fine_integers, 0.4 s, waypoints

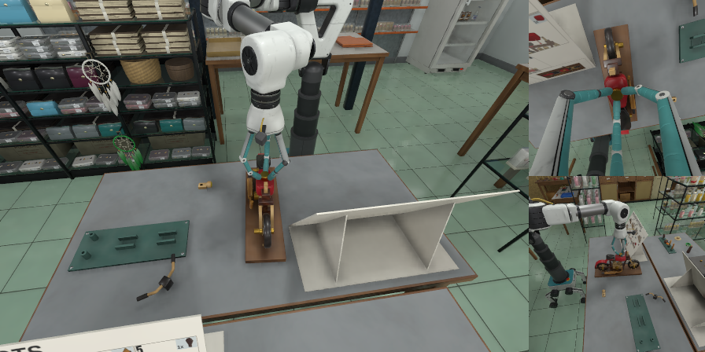R 707 -352 981, 0 0 -100, -71 -71 0, 19, tips 0 -16 199, 14 8 199, -14 8 199. Base. Camera 1154 -423 1411, -71 11 -69, 15 99 0
70681,-35225,98083,29029,-11976,10,1869,0,-1564,19864,1369,783,19873,-1379,779,19896,0,0,0

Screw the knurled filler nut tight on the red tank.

70760,-35282,98233,29011,-12011,35,2545,0,-1918,19924,1678,952,19911,-1706,928,19950,6,-14,0
